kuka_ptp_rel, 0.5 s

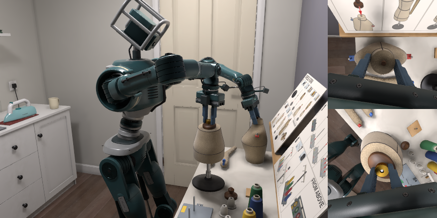R joints 111 26 -101 110 -72 83 14, 380 -60 1092, -2 -1 -100, 92 -39 -2, 27. L joints 98 52 -107 96 -98 63 36, 556 260 1014, 35 -6 -94, -19 -98 -1, 55. Torso joints 463. Base. Camera 607 -1141 1437, -36 90 -26, 93 36 -2

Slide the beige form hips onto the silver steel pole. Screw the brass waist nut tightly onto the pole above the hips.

R: PTP_REL {A1 5.57, A2 -0.81, A3 -5.81, A4 0.44, A5 4.11, A6 -5.49, A7 60.28}
R: GRIP(21.1)
L: PTP_REL {A1 0.23, A2 -0.01, A3 0.09, A4 0.04, A5 0.17, A6 0.27, A7 -0.03}
L: GRIP(40.5)
SET_torso({t1 -2.2})
